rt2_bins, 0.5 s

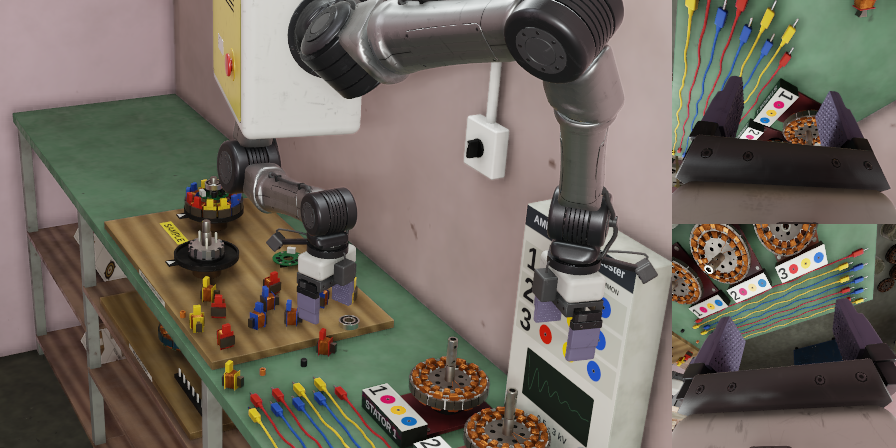R 301 -447 1135, 0 0 -100, 0 -100 0, 94. L 74 -33 974, 0 0 -100, 80 60 0, 77. Base. Camera -350 -1648 1893, 24 88 -42, 97 -24 4

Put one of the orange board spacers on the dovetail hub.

0 128 128 128 128 128 128 0 69 170 81 128 129 99 191 128 128 128
